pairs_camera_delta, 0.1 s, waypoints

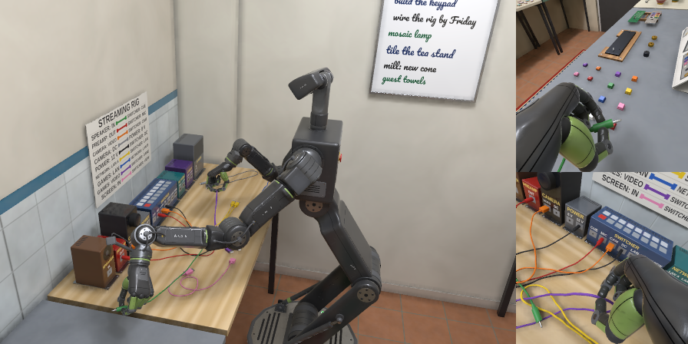R -178 89 1921, -3 100 8, -100 -3 2, 0, tips 18 36 106, 20 50 108, 6 45 64, -10 43 57, -22 42 51. L -388 400 1292, -46 88 11, -54 -37 75, 0, tips 18 -34 106, 19 -54 108, 7 -45 63, -10 -43 56, -22 -41 51. Base. Camera 1826, 4 -91 -42

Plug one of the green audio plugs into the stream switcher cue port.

R: position x=+0 y=-1 z=-10 rotation rx=-0.6 ry=+0.1 rz=+0.0 thumb thumb_x=+0 thumb_y=+4 thumb_z=-2 index index_x=+1 index_y=-5 index_z=-3 middle middle_x=+0 middle_y=+0 middle_z=+0 ring ring_x=+0 ring_y=+0 ring_z=+0 little little_x=+0 little_y=+0 little_z=+0 | L: position x=+0 y=+0 z=+0 grip=-1 thumb thumb_x=+2 thumb_y=-18 thumb_z=-10 index index_x=+4 index_y=+19 index_z=-13 middle middle_x=+0 middle_y=+1 middle_z=+1 ring ring_x=+0 ring_y=+1 ring_z=+0 little little_x=+0 little_y=+0 little_z=+0 | base forward=-1 left=+0 turn_left=+0.0
